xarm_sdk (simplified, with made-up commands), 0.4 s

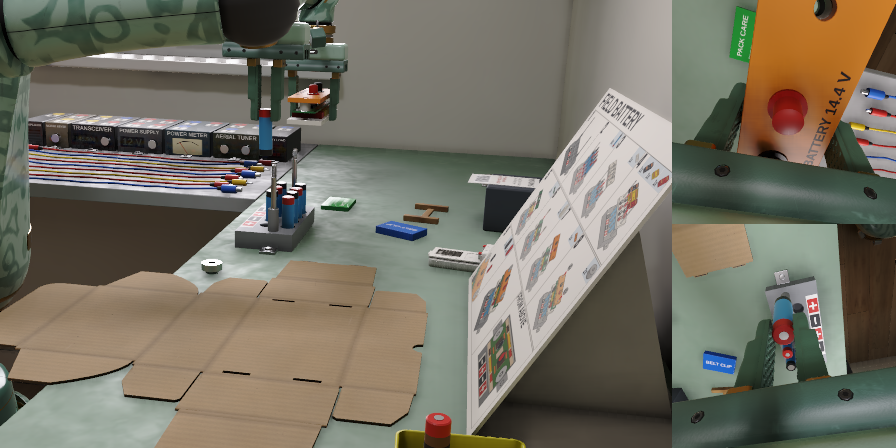R 480 -48 205, 0 -1 -100, -90 44 0, 17. L 630 241 165, 0 -1 -100, -90 44 0, 59. Base. Camera 240 -1140 352, 29 92 -26, 96 -29 3
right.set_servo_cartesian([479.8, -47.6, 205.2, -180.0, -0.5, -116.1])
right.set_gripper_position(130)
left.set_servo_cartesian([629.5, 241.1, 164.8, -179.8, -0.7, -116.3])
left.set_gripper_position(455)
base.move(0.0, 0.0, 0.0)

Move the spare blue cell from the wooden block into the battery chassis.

right.set_servo_cartesian([495.1, 9.7, 173.3, -179.6, 0.0, -116.1])
right.set_gripper_position(0)
left.set_servo_cartesian([629.2, 241.2, 165.6, -179.7, -0.7, -116.3])
left.set_gripper_position(377)
